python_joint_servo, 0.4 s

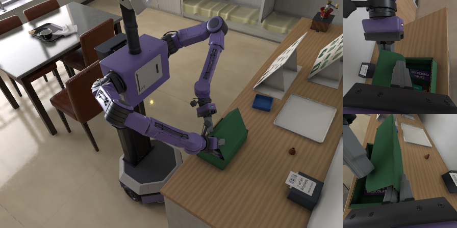R joints 115 28 37 90 31 -30 52, 592 -40 160, 24 79 -56, 90 4 43, 9. L joints 121 26 47 119 14 33 34, 520 -24 184, 60 -56 -58, -70 -2 -71, 0. Torso joints 740. Base. Camera 950 -790 1174, -47 53 -71, 79 61 -6
right.servo_j([2.008, 0.494, 0.652, 1.564, 0.544, -0.526, 0.907])
right.gripper.move(0.009)
left.servo_j([2.111, 0.453, 0.819, 2.081, 0.242, 0.568, 0.598])
left.gripper.move(0.000)
torso.move(0.740)
base.move(0.000, 0.000, 0.000)

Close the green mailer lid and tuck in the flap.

right.servo_j([1.743, 0.766, 0.955, 1.786, 0.372, -0.135, 0.334])
right.gripper.move(0.000)
left.servo_j([1.963, 0.473, 0.827, 2.112, 0.052, 0.666, 0.613])
